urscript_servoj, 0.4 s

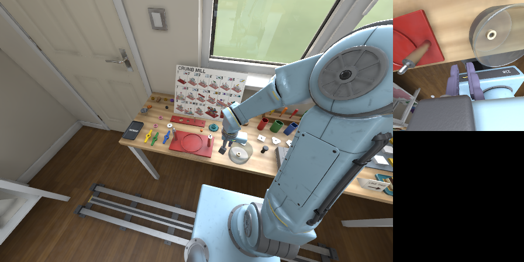R joints -2 17 26 136 -24 34 31, 364 139 115, 0 0 -100, 1 -100 0, 14. Torso joints 461. Base. Camera 12 202 660, 58 14 -80, 23 -97 0
servoj([-0.0394, 0.2957, 0.4513, 2.3708, -0.4139, 0.5991, 0.5383])
rq_move(205)
set_torso([0.461])
set_base([0.000, 0.000, 0.0000])

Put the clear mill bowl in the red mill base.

servoj([0.0968, 0.2538, 0.4757, 2.3772, -0.3861, 0.6296, 0.3110])
